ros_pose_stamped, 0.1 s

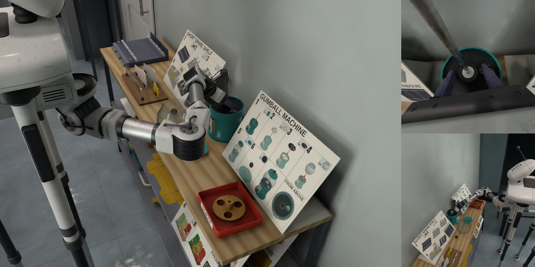R 808 93 154, 69 12 -71, 17 -98 0, 62. Camera 197 -964 909, 34 72 -60, 91 -42 0
pose: {position: {x: 0.8078, y: 0.0927, z: 0.1538}, orientation: {x: -0.922, y: -0.080, z: -0.378, w: 0.033}}
gripper: {position: 0.0621}

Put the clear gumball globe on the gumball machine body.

pose: {position: {x: 0.7996, y: 0.0911, z: 0.1665}, orientation: {x: -0.926, y: -0.089, z: -0.365, w: 0.029}}
